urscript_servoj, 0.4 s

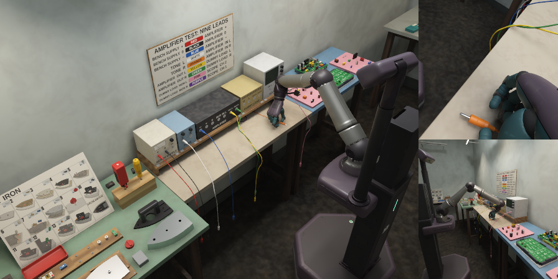R joints 12 53 -4 67 29 88 -117, 548 -48 797, -23 -9 -97, -15 99 -6, 16, tips 17 25 106, 17 69 108, 6 44 74, -10 40 66, -22 39 60. Torso joints 548. Base. Camera -482 1246 2113, 60 -46 -65, -65 -76 -6
servoj([0.2031, 0.9219, -0.0720, 1.1669, 0.5063, 1.5285, -2.0400])
rq_move(213)
set_thumb([0.017, 0.025, 0.106])
set_index([0.017, 0.069, 0.108])
set_middle([0.006, 0.044, 0.074])
set_ring([-0.010, 0.040, 0.066])
set_little([-0.022, 0.039, 0.060])
set_torso([0.548])
set_base([0.000, 0.000, 0.0000])

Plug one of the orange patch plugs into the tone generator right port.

servoj([0.2020, 0.9143, -0.0721, 1.1852, 0.5069, 1.5204, -2.0446])
set_index([0.017, 0.068, 0.108])
set_little([-0.021, 0.039, 0.060])
set_base([0.000, 0.000, 0.0001])
